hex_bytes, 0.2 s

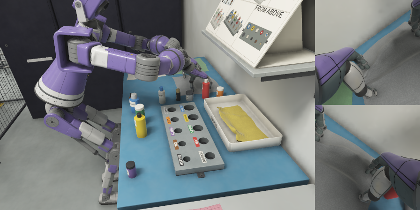R 182 582 1089, 1 100 0, 99 -1 12, 58, tips 14 11 124, 21 80 126, 4 89 125, -13 68 122. L 160 582 1269, 1 100 0, -99 1 -13, 61, tips 15 -8 124, 21 -79 126, 5 -88 125, -13 -67 122. Base. Camera 597, -4 52 85, 100 8 0

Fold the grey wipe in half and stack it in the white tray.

7FD80A80B8148148017508008008008008008008008008008007CC7FE80080080080080080070880B7A28007FF7E77F57FD81F7FD800765800800800800
